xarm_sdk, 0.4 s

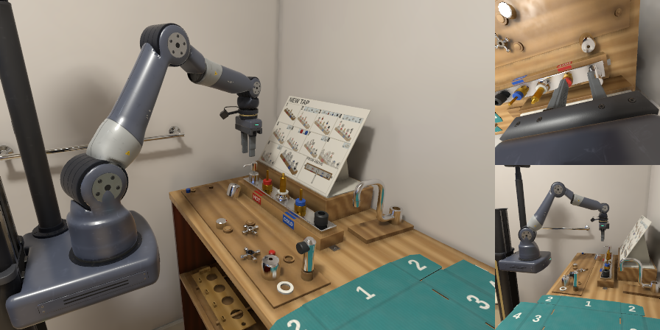R 564 187 187, 0 0 -100, -1 100 0, 40. Base. Camera 51 -730 510, 46 82 -34, 87 -49 -1
arm.set_servo_cartesian([564.3, 187.3, 187.3, 179.9, 0.0, -179.7])
arm.set_gripper_position(309)
base.move(0.0, 0.0, 0.0)

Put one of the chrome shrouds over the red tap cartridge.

arm.set_servo_cartesian([564.2, 188.1, 186.7, 179.9, -0.1, -179.6])
arm.set_gripper_position(325)
